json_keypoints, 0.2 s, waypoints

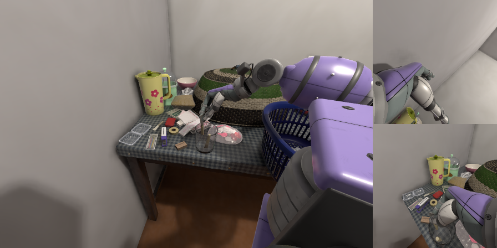R 348 -436 159, 25 54 -81, 86 -51 -7, 0, tips 15 38 124, 16 56 125, 7 44 68, -10 41 59. L 455 -82 526, -9 -98 16, -95 4 -31, 96, tips 15 12 123, 21 -106 124, 4 -106 125, -13 -107 122. Camera 165 -72 408, 47 -67 -57, -82 -58 0
{"right": {"points": [317.2, -500.7, 255.9, 339.0, -431.3, 159.9, 356.2, -441.4, 158.6], "thumb": [15.1, 38.4, 124.4], "index": [16.1, 56.4, 125.3], "middle": [6.7, 43.8, 67.5], "ring": [-10.1, 40.8, 59.2]}, "left": {"points": [466.0, 35.8, 506.2, 400.2, -80.1, 507.6, 510.4, -84.2, 543.6], "thumb": [15.0, 12.0, 123.1], "index": [21.1, -105.6, 124.2], "middle": [4.0, -106.2, 125.3], "ring": [-12.6, -106.9, 121.5]}}

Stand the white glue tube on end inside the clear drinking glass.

{"right": {"points": [317.2, -500.5, 224.0, 339.0, -431.3, 127.9, 356.2, -441.5, 126.6], "thumb": [15.9, 44.3, 122.1], "index": [17.0, 50.4, 123.4], "middle": [6.6, 43.7, 67.3], "ring": [-10.1, 40.8, 59.9]}, "left": {"points": [466.0, 35.7, 506.1, 400.2, -80.2, 507.7, 510.4, -84.3, 543.6]}}
